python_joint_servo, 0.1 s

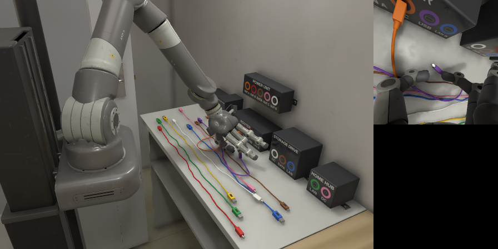R joints -70 43 -41 123 -14 12 111, 550 178 22, 45 -24 -86, 34 -84 42, 25, tips 0 -26 157, 30 125 157, 0 23 160, -30 119 162. Torso joints 702. Camera 123 -699 648, 22 85 -47, 97 -25 0
arm.servo_j([-1.216, 0.747, -0.717, 2.143, -0.243, 0.206, 1.945])
arm.gripper.move(0.025)
arm.move_thumb(0.000, -0.026, 0.157)
arm.move_index(0.030, 0.125, 0.157)
arm.move_middle(0.000, 0.023, 0.160)
arm.move_ring(-0.030, 0.119, 0.162)
torso.move(0.702)

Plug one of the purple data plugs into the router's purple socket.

arm.servo_j([-1.201, 0.697, -0.712, 2.153, -0.246, 0.222, 1.925])
arm.move_thumb(0.000, -0.027, 0.158)
arm.move_ring(-0.030, 0.123, 0.158)
